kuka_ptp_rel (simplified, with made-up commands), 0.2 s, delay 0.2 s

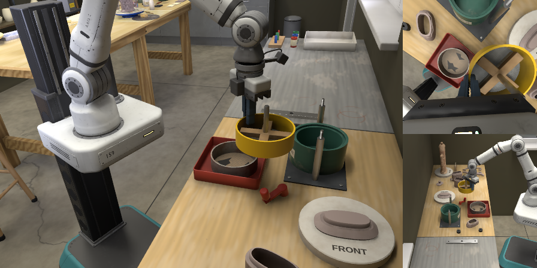R joints -18 22 103 0 54 -50, 545 161 199, 0 0 -100, 93 -37 0, 3. Torso joints 481. Base. Camera 960 -452 594, -60 62 -51, 75 66 -6

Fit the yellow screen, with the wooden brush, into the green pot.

PTP_REL {A1 -4.28, A2 3.51, A3 -8.34, A4 -0.02, A5 4.83, A6 4.28}
GRIP(0.4)
